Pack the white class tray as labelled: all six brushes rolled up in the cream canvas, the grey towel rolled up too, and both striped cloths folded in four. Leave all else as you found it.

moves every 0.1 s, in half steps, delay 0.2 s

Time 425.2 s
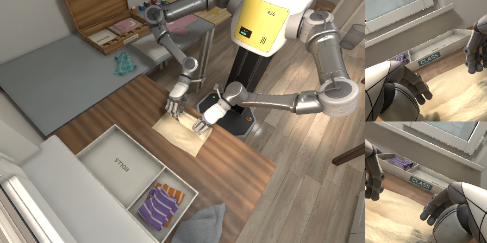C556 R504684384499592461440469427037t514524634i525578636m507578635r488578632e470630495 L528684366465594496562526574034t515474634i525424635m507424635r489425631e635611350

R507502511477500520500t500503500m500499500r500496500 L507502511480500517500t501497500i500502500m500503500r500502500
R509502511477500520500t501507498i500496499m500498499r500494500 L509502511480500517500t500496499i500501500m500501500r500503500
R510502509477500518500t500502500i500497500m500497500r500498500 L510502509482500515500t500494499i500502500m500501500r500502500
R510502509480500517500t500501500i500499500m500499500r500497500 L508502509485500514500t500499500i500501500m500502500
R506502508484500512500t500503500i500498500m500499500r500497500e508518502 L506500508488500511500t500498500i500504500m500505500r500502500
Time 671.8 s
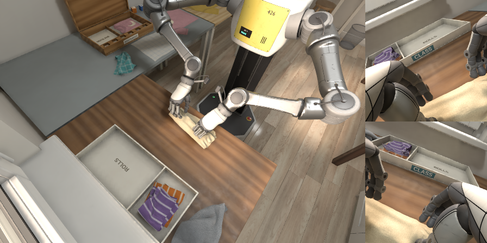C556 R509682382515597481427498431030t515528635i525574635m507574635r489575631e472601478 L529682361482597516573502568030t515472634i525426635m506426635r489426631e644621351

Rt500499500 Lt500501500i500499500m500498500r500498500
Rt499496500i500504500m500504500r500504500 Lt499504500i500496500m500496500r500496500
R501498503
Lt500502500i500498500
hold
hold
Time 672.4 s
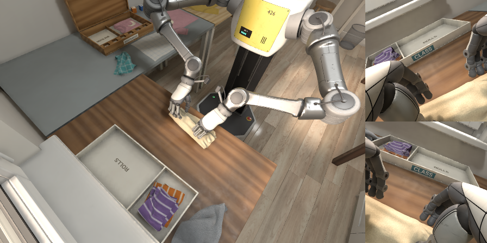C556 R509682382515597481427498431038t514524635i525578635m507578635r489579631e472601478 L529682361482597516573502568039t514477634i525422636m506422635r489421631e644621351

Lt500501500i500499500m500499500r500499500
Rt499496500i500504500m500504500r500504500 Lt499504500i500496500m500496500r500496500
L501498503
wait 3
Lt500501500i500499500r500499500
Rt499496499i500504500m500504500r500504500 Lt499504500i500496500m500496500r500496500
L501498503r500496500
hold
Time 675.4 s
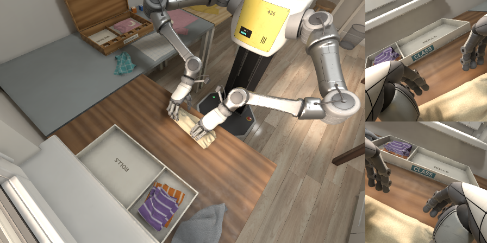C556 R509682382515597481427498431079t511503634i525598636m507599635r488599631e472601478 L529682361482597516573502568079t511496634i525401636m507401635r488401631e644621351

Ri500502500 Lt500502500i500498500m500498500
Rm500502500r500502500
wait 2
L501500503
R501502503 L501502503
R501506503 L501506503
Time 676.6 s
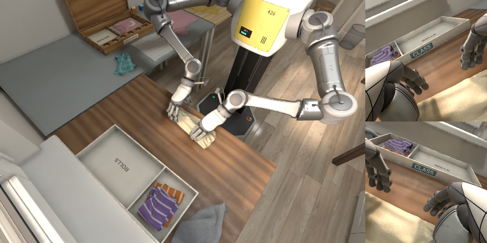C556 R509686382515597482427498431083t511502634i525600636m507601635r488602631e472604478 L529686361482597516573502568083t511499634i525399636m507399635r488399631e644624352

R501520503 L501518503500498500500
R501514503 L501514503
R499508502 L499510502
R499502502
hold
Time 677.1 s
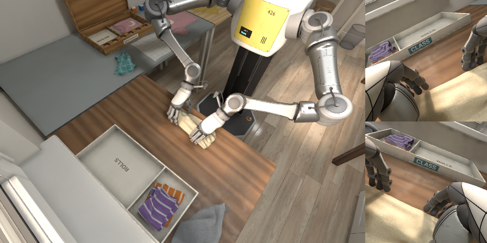C556 R509690382515597481427498431083t511502634i525600636m507601635r488602631e473607477 L529690361482597516572502569083t511499634i525399636m507399635r488399631e643628353

Rm500499500r500499500 Li500501500m500501500
Lt500496500i500502500r500504500
Rt500502500i500499500m500498500 Lt500499500i500501500r500502500
Rt500504500m500499500r500498500 Lt500499500i500501500m500501500r500502500
Rt500508500i500496500m500498500 Lt500495500i500504500m500503500r500504500
Rt500501500i500499500m500499500 Lt500493500
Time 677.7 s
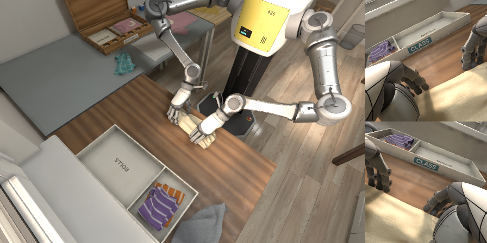C556 R509691383515597481427498431080t511503634i525600636m507599635r488600631e473608477 L529691361482597516572502569080t511497634i525401635m507400635r488402631e643628353

Rt500499500i500499500m500499500r500499500 Lt500494500i500504500m500503500r500504500
Rt500498500i500499500m500498500r500498500 Lt500495500i500504500m500504500r500505500
R502500501t500502500 L501500503t500496500i500504500m500504500r500505500
Rt500501500i500501500m499500500r500496500 Lt500495500i500504500m500504500r500505500
Rt500505500i500498500m500499500r500494500 Lt500497500i500504500m500504500r500504500
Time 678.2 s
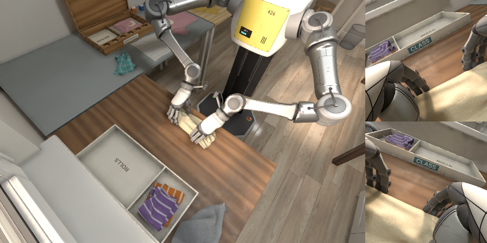C556 R509691382515597481427498431075t511506634i525597636m507597635r488598631e473608477 L529691361482597516572502569066t512489634i525407635m507406635r488409631e643628353

Rt500501500i500499500r500499500 Lm500504500r500504500
Rt500501500i500499500r500499500 Li500502500m500503500r500504500
Rt500505500i500497500m500498500r500497500 Lm500502500r500504500
Rt500501500i500499500r500499500 Li500501500m500502500
Rt500502500i500496500m500496500r500498500 Lt500501500m500501500r500499500
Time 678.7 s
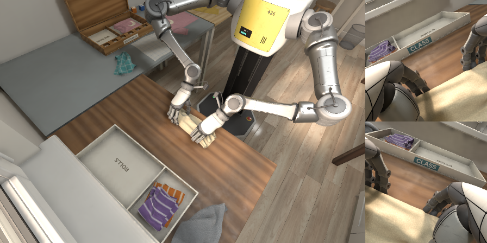C556 R509691382515597481427498431070t512509634i525595636m507596635r488593631e473608477 L529691361482597516572502569059t513486634i525411635m507411635r489415631e643628353

Rt500502500i500499500m500499500r500497500 Lt500502500i500499500m500499500r500496500
Rt500507500i500496500m500498500 Lt500502500i500498500m500498500r500494500
Rt500508500i500496500m500498500 Lt500502500m500498500r500495500
Rt500507500m500497500r500498500
Rt500505500i500496500m500496500r500496500 Lt500498500i500502500m500502500r500502500
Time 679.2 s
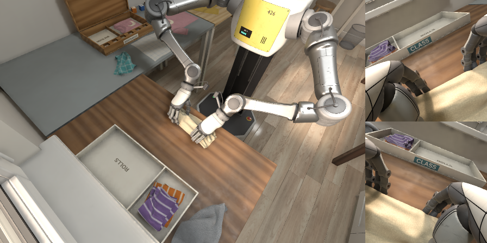C556 R509691382515597481427498431059t513516634i525591636m507593635r488589631e473608477 L529691361482597516572502569062t512488634i525410635m507410635r488410631e643628353

Rt500505500i500496500m500496500r500495500 Lt500497500i500501500m500501500r500505500
Ri500495500m500496500r500496500 Lt500492500i500504500m500502500r500506500
Rr500496500 Lt500492499i500504500m500502500r500505500
Rt500504499m500496499 Lt500493499i500504500m500503500
Rt500506499i500495500r500497500 Lt500493499i500504500m500503500r500505500
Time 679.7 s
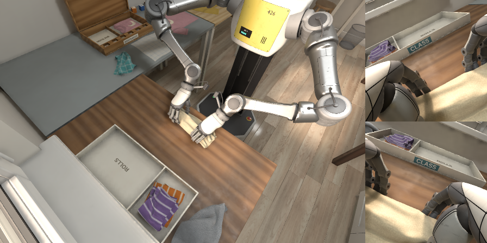C556 R509691382515597481427498431051t514520634i525587636m507588636r488584632e473608477 L529691361482597516572502569055t513484634i525414635m507412635r488414631e643628353

Rt500506499m500497500 L501500503m500503500
Rt500506499i499495499m500498500r500498500 Lt500494500i500505500m500503500r500504500
Rt500505499 Lt500493500m500503500r500504500
Rt500504500i500496500 Lt500493499i500504499r500504500
R499500502t500503500i500497500r500499500 Lt500493499i499504499m500502499r500505500
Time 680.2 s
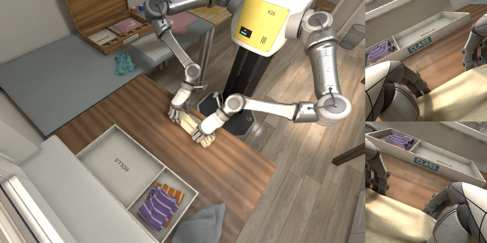C556 R509691382515597481427498431047t514522634i525585635m507585635r489580632e473608477 L529691361482597516572502569049t513481634i525416636m507416635r488417632e643628353

Rt500502500i500498500 Lt500495500m500502500
Rr500499500 Lt500496500i500502500m500501500
Rt500501500
Rm500499500 Lt500496499i500501500
Rt500501500i500499500
hold
Rt500501500 Lt500497500
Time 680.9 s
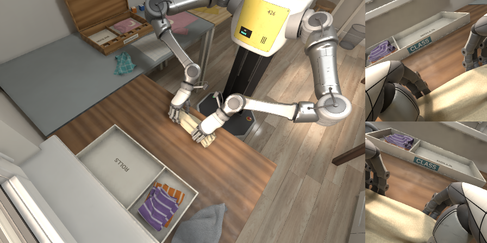C556 R509691382515597481427498431048t514521634i525584635m507585635r489579632e473608477 L529691361482597516573502569050t513483634i525418635m507418635r488419632e643628353

Lt500496500
hold
R504498506 L504498506
R508498509500498500500 L508498509
R507498511 L511498512500498500500
R507500511500498500500 L511500512500496500500
R509500511500496500500 L508500513t500497500e500500500
R509498511 L508498513500498500500i500500501
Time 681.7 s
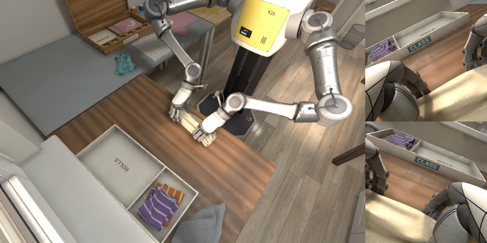C556 R510691384516597482428498430048t514521634i525584635m507585635r489579632e472608478 L531691363482597516572502570050t513483634i525418635m507418635r488419632e645629353

R509498511501498498500 L510498514
R510500509 L511500512502498501500
R510500509500498500500 L511500512502496501500i500500499
R509498511500496500500 L511500512
R509498511 L508500513501498498500
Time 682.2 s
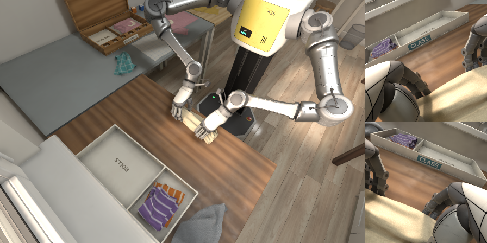C556 R513691387516597482430499429048t514521634i525584635m507585635r489579632e472608480 L533691366481597516570502571050t513483634i525417636m507418635r488419632e647629353

R509500511500498500500e501496498 L508500513501498498500
R509500511500498500500 L510500514t501496500i500501500
R510498509 L511500512500498500500t501495500
R510498509500498500500 L511500512500496500500
R507500511500496500500 L510500514
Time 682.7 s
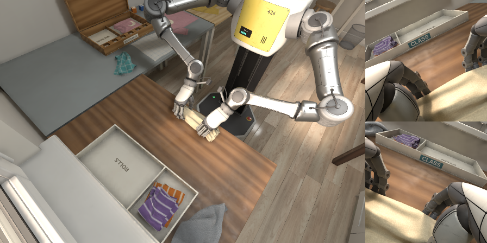C556 R515691389517597483431499427048t514521634i525584636m507585635r489579632e471608480 L536691369482597516569501572049t513483634i525418635m507418635r489419632e648630353

R507500511 L510500514t500496500
R509498511501498498500 L508500513501498498500
R509498511 L511500512501496498500
R507500511500498500500 L510500514t500497499
R508500509 L511500512502498501500
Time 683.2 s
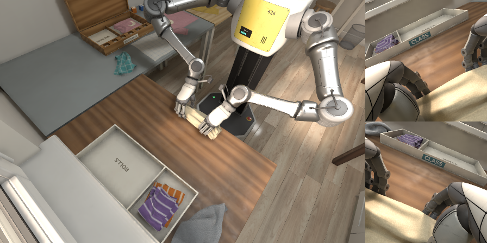C556 R517691392518597483433500426048t514521634i525584636m507585635r489579632e471608482 L538691372482597515567501574049t513483635i525418635m507418635r489419632e649632354

R509498511500498500500 L509500511502498501500
R509498511500496500500 L511500512500496500500
R509500511 L510500514t501495500e498500499
R510500509502498501500 L508500513i500501500
R508498509503498499500 L508500513503498499500
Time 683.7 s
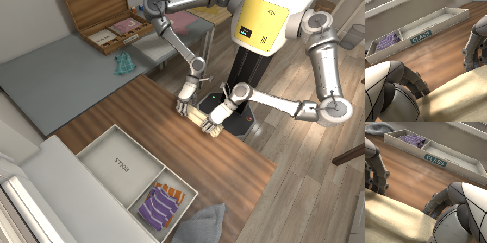C556 R519691394518597483435499424048t514521634i525584636m507585635r489579632e470609483 L541691375481597515565501576049t513483634i525418635m507418635r489419632e650633354

R509498511501498498500 L510500514503496499500
R509500511500498500500 L510500514t500496500
R506500508500498500500 L507500511500498500500
hold
Lt500497500
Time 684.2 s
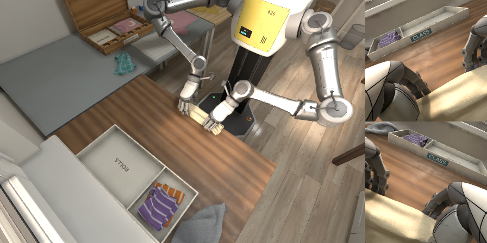C556 R521691397519597485436500423048t514521634i525584636m507585635r489579632e470609484 L543691378481597515564500577049t513483634i525418635m507418635r489419632e650633354

hold
hold
Li500500501
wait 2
Li500501499
Lr500504499
R503500503497500501500t500500499e501498496 L501502503499500502500
R508502502494500504500t500499500r500502500 L505502504494500504500t500498500i500499500m500499500r500501499
R511502504491500508500t500497500i499500500r500505500 L509504505491500508500t500499500i500498500m500498500r500497500
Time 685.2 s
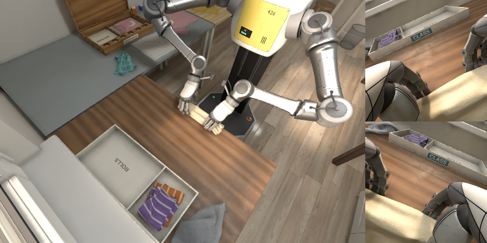C556 R521691397518597484436499423048t514520634i525584636m507585635r489580632e470609484 L543691378481597515564501577050t513484634i525418635m507418635r489419632e651634354

R513502504489500509500r500506500 L511504506491500510500i500498500m500498500r500496500
R511502506489500509500t500498500 L509504505491500510500r500496500
R509502505489500509500 L506504506489500509500r500497500
R507504504489500509500i501500500 L506504506489500509500r500497500
R506506506489500509500 L506504506488500511500r500499500
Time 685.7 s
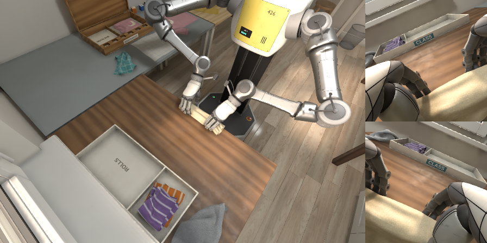C556 R523692397510596475437487424051t513518634i524584636m507584635r489585631e471615483 L545692379473596506563513576051t513483634i525415635m507416635r489415631e654639357

R506506506488500511500 L504504506488500511500r500501500e507520511
R504506506486500510500 L504506506486500510500
R503504505486500510500 L504506506486500510500
R504504506489500509500e507522498 L504504506488500511500
R504502506489500509500r500499500 L503502505491500510500
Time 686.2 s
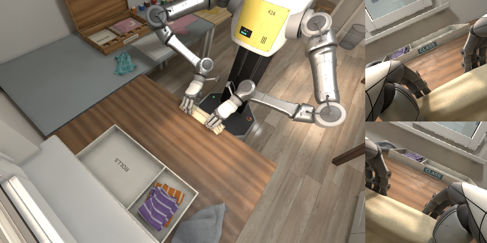C556 R524693398502593464439472426051t513517634i525585636m507584635r489586631e472622484 L546693379464593494561528574052t513483634i525415635m507415635r489415631e657645360

R504502506491500508500 L503502505491500508500i500501500
R504502506492500506500t500502500i500499500r500497500 L502500507492500506500t500498499r500502500
R503500505492500506500t500506500i499496500m500499500r500494500 L504500506494500506500t500493499i500503500m500502500r500506500
R503500505492500506500t500508499i499495499m500498500 L504500506494500506500t501492499i500504500
R503500503494500506500t500507499m500497500r500496500e503508497 L503500503492500506500m500502500
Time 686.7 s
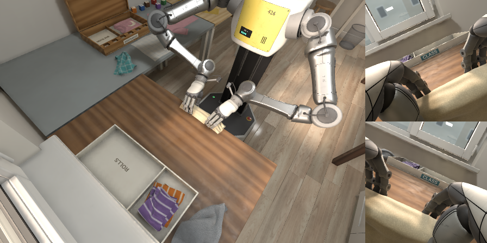C556 R524694398495590456441462429048t513519634i525583636m507584635r489582631e474627484 L546694380458590487559538571049t513481634i525416635m507416635r489417631e659650362

R505500504494500506500t500506499i500496499m500497500r500497500 L503500503492500506500t500494500i500504500m500502500r500503500
R504500506494500506500t500505500i500496500 L503502505494500504500t500495500i500504500m500503500r500503500e501504503
R503500505494500504500t500504500i500496500m500498500r500498500 L504502506496500505500t500495500i500504500r500504500e499502502
R503500505495500503500t500503500i500496500m500498500r500498500 L504500506496500505500t500495499i499505499m500503499r500504500e501504503
R503500505497500503500t500503500i500495500m500497500r500497500 L503500505497500503500t500495499m500503499r500504500e501506504
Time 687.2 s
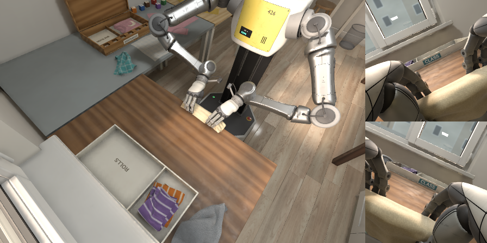C556 R525694399491586451443455431037t515527634i524580635m507580635r489577631e475630484 L547694381453586482557545569038t515474634i525419636m507420635r489421632e660652364

R503500503497500503500t500504500r500497500 L503500505497500501500t500496499i500505499m500503500r500504500
R503500503i500495500m500497500r500497500 L503500503497500501500t500497499
Rt500504499i500494499 Lt500497500i500504500
Rt500504499m500497500r500498500 Lt500497500
Rt500502500r500498500 Lt500497500m500502500r500502499
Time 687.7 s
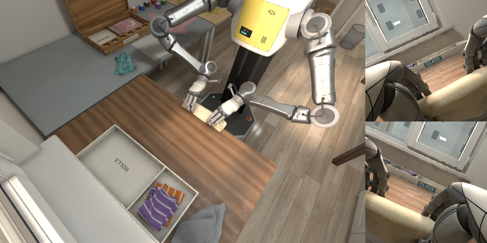C556 R525694400489585449444452432032t515529634i525578636m507577635r489573631e475631484 L547694381451585479556548568033t515471633i525422635m507422635r489425632e661653364

Rt499500500i500497500m500499500r500498500 Lt500497500i500504500m500502500r500503499
Rt499499500 Lt500498500m500502500
Rr500497500 Lt499500500r500503500
Rt500499500i500499500 Lr500504500
Li500502500m500501500
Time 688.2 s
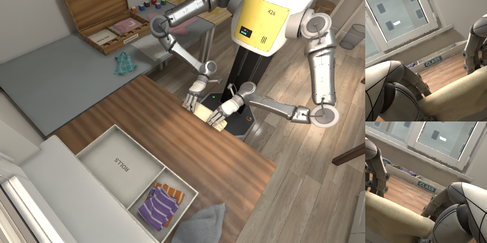C556 R525694400489585449444452432029t515529633i525575635m507575635r489572632e475631484 L547694381452585479556548568029t515469633i525424635m506425635r489426631e661653364

Rt500499501 Lt500501500
Li500501500
hold
Rm500499500r500497499
hold
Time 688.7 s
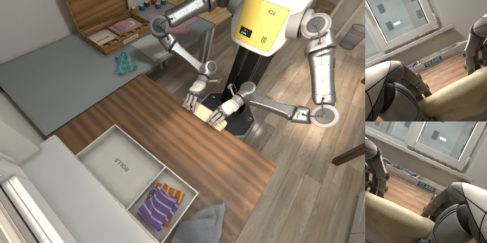C556 R525694400489585449444452432031t515528634i525575636m507575635r489572632e475631484 L547694381452585479556548567030t515471634i525424636m506425635r489427632e661653364

R501500503500500500500r500498499 L501500503500500500500t500501501r500502500
R501498503497500501500r500500499 L501498503497500501500r500500499
R501498503494500504500t499497500i500502500m500503500r500505500 L501498503496500505500t499505500i500497500m500496500r500495499
R501496503492500506500t500498500m500502500 L499496502494500506500t500502500i500499500m500498500r500496500
R502494501492500506500t499497500i500503500m500503500r500505500 L501494503492500506500t499503500i500498500m500498500r500496500
R501496503492500506500t500499500i500501500m500501500e505502491 L501494503492500506500t500501500
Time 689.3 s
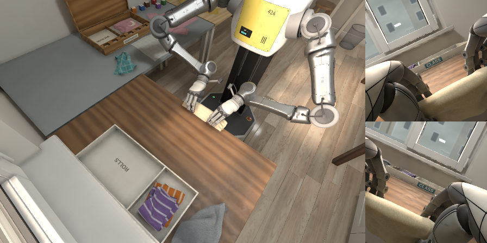C556 R525694400487583446445449434034t515526634i525576636m507576635r489574631e476633484 L547694381450583477555551566035t514474634i525423636m506423635r489425631e661654365

R503496503491500508500t500497500i500502500m500502500r500503500 L501494503491500508500t499503500i500497500m500497500r500496500
R503494503491500510500t500499500r500502500 L501494504491500510500t500501500i500499500m500498500r500498500
R503494503488500511500t500497500i500502500m500502500r500503500 L503496505488500511500t500502500i500498500m500497500r500497500
R504494506486500512500t500499500r500501500 L504496506486500512500t500500499i500499500m500499500r500499500
R504494508484500512500t500497500i500502500m500502500r500502500 L504494506483500513500t500503500i500497500m500498500r500497500e500510506
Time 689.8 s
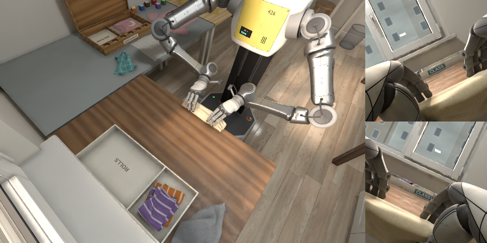C556 R525692400481577440449440438039t514523634i525579636m507579635r489579631e477635483 L547692381444577470551560562041t514477634i525421636m507421635r489420631e662657367

R504496506483500513500t500500499i500501500m500501500r500501500 L504494506482500515500t500501500i499500500m500499500r499500500
R504496506483500513500t500498500i500502500m500502500r500503500 L504496506482500515500t499503500i500497500m500497500r500497500
R504498506483500513500t500501500i499500500m500501500r501500500e513536513 L506498506483500513500t500501500i500500499m500501500r500501500
R504500506483500513500t499497500i500503500m500503500r500503500 L504500508483500513500t500502500i500498500m500498500r500498500
R506502508482500515500t500500499i500500499m500499500r500499500e515536513 L504500508485500514500t500501500i500499500m500499500r500499500
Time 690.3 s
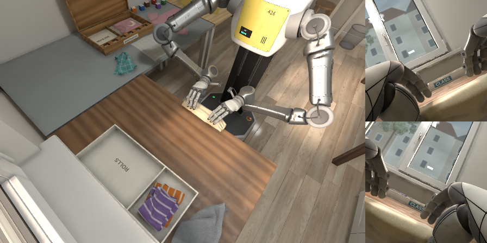C556 R526691400473564429458425449044t514520634i525581636m507581635r489582631e480642484 L548691382435564459542575551046t514480634i525418636m507418635r488417631e663661370

R506500508482500515500t500499500i500501500m500501500r500501500e515540519 L506502508485500514500i500499500m500499500r500499500
R506502508482500515500m499500500e515544524 L506502508482500515500t500499500i500501500
R506502508481500513500t500502500i500499500m500499500r500497500e515542526 L506502508481500515500t500498500r500504500
R506502508483500513500t500507499i500496499m500497499r500494500e517538526 L506500508483500513500t500493500i500504500m500502500r500506500
R506502506486500512500t501503500i500497500m500497500r500497500e516532522 L504502506486500512500t500499500i500502500r500501500
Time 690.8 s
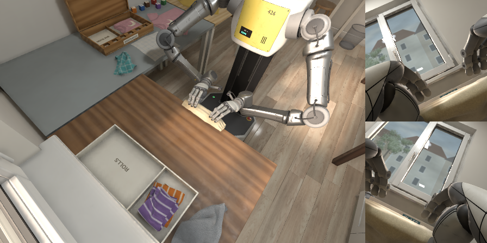C556 R527691402464548420469413462047t513519634i525582635m506582635r489583631e484653489 L549691383427547450531587538048t513481634i525418635m507417635r488417631e662664373

R504502506488498511500t500503500m500499500r500497500e512524516 L504502506489500509500t500499500m500501500r500501500
R503502505489498507500t500507499i500497500m500498500r500497500 L504502506492500506500t500495499i500503499m500502499r500504500
R503502505492500504500t500501500i500498500m500498500 L503502503494500504500t500499500i500502500m500502500r500502500
R503504503495500503500t500503500i500495500m500496500r500495500 L501504503496500505500t501496500i500504500m500505500r500504500
R501504503497500503500t500502501m500496501 L501504503497500503500t500497500i500503500r500504500
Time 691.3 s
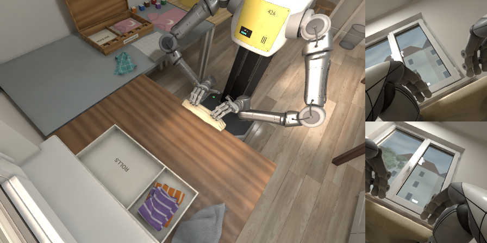C556 R528691403461534414477406473035t515527633i525578635m506579635r489576631e487659492 L550691385424535445523593527039t514476634i525422635m507420635r489423631e661666374

R501502503i500496500m500496500 L501502503t501496500i500504500m500505500
Rt500501500i500499500m500499500r500499500 L501500503t501496500i500504500m500505500
Rt500506498i500496499m500498499r500496500 Lt500499500i500499500m500500501r500502500
Rt500502500i500499500m500498500r500498500 Lt500495499i500502500m500501500r500504500
Rt500503500i500497500m500496500 Lt500499500i500501500m500502500r500501500
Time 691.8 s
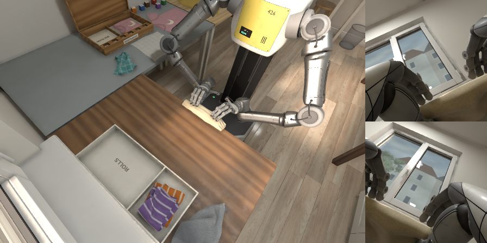C556 R528692403461532414479406475029t515528634i525573635m506574635r489572631e488660492 L550692385423532445521594526029t515472634i525427635m507427635r489427631e660667375

Rt499498501i500502501m500501501r500499500 Lt500497500i500504500m500505499r500501500
Rt500506499i500497500m500499500r500497500 Lt500501500i500501500m500501500r500502500
Rt501513497i499493498m500496499 Lt500493498i500504499m500502499r500504500
Rt501517495i499490497m500494498r500497500 Lt501486497i499507498m500503499
Rt501514496i499492498 Lt501484496i499508498m500504499
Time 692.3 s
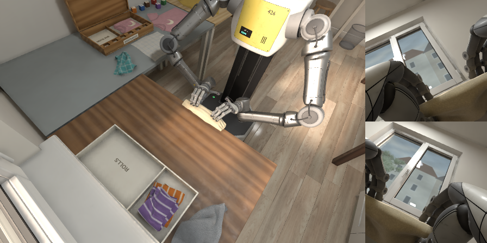C556 R528692403461532414479406474022t516533634i525570635m506572635r489568631e488660492 L550692385423532445521594526025t515471634i525429635m507429635r489431631e661667375

Rt500511496i499492498m500497499r500498500 Lt501487496m500503499r500502500
Rt500510497 Lt501488496i499507498m500503499r500503500
Rt500510497i499492498r500498500 Lt501488496
Rt500507498i500494498m500498500 Lt500488497
Rt500504499i500495499m500499500 Lt500489497
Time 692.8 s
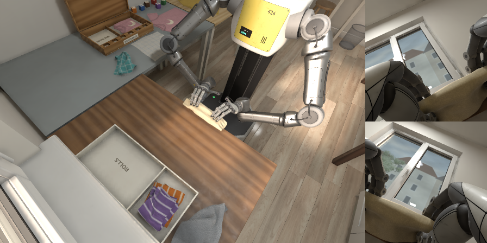C556 R528692403461532414479406474011t517540632i524567635m506567634r489566631e488660492 L550692385423532445521594526016t516464633i524433634m507432634r489432632e660667375

Rt500505499m500498500 Lt500488497i500506499m500503500
Rt500506499i499494499 Lt501488497r500503499
Rt500507498r500498500 Lt501488496i500507498m500504499
Rt500508498i499493498m500497500 Lt501489497i499506498r500504499
Rt500508498r499498500 Lt501489497i499507498
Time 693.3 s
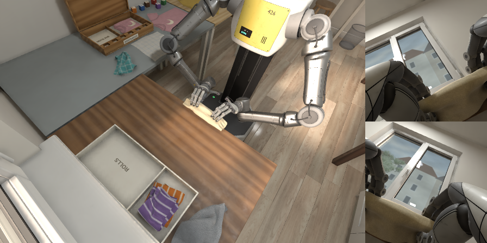C556 R528692403461532414479406475011t517540633i524567635m507567634r489565632e488660492 L550692385423532445521594526014t516463633i525433635m507433634r489433632e661667375

Rt500509497i500492498m500496499 Lt501488496
Rt500510497r500497499 Lt501488496i499508498
Rt501511496i499491497m500495498 Lt501488496m500503499r500503499
Rt501513496i499490497 Lt500489496
Rt501512496 Lt500489496
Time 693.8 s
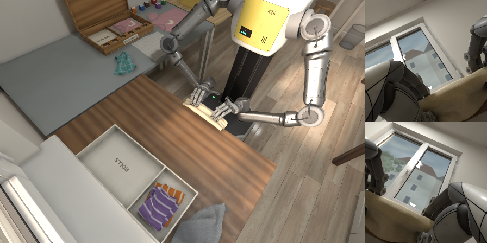C556 R528692403460532414479406475011t517540633i525566635m507568635r489563632e488660492 L550692385423532444521594525012t517461633i524433635m507434634r489434632e660667375

Rt501512496 Lt500489497
Rt501512496 Lt500489497
Rt501512496m499494498 Lt500489497
Rt501512496 Lt501488496i499509497
Rt501512496 Lt501488496m499503499
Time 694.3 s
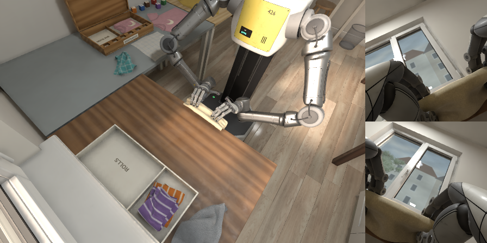C556 R528692403460532414479406475011t517540633i525566635m507567635r489562631e488660492 L550692385423532444521594525012t517461633i524433635m507434634r489434631e660667375

Rt501512496 Lt501488496
Rt501512496 Lt501488496
Rt501512496 Lt501488496
Rt501512496 Lt501488496
Rt501512496 Lt501488496
Rt501512496 Lt501488496
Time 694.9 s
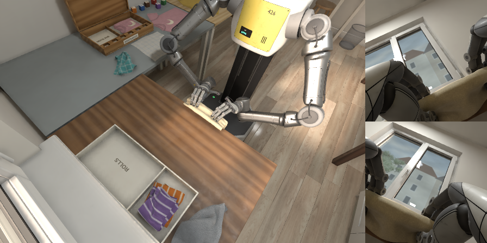C556 R528692403461532414479406475011t517540633i525566635m506567635r489562631e488660492 L550691385423532444521594525011t517461633i524433635m506434634r489434631e660667375

Rt501512496 Lt501488496
Rt501512496 Lt501488496
Rt501512496 Lt501488496
Rt501512496 Lt501488496
Rt501512496 Lt501488496
Rt501512496 Lt501488496
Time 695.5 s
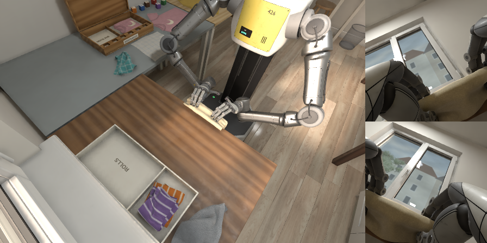C556 R528692403461532414479406475010t517540633i525566635m506567635r489562631e488660492 L550692385423532444521594525011t517461633i524433635m506434634r489434631e660667375

R500494500t501512496e500502506 L500496500t501488496
R500488500t501512496e498504514 L500490500t501488496
R500486500t501512496e498504514 L499486502t501488496
R500486500t501512496e498502512 L499484502t500491497i500507498m500502500
R498486499503500499500t501513496 L500486500t500491497
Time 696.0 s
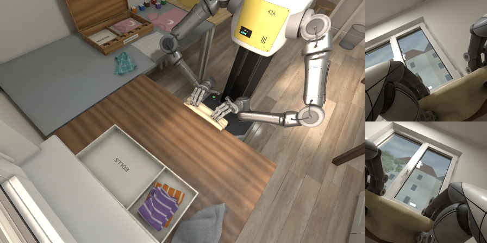C556 R528690403461532414479406474009t517540633i525565635m506566635r489562631e488661495 L550690385423532445521594526009t517460633i524434634m506436633r489436631e661666374

R498486499t501513496r500499500 L500486500501500498500t500491497
R498486499t501513496 L498486499503500499500t500490497
R498486499501500498500t501513496 L498486499503502499500t500490497i499508499r500501500
R499486497t501513496i498491497 L499486497t500489496i499508498m500502499
R499486497503500499500t501513496 L499486497501500498500t501488496i499509497m500503499
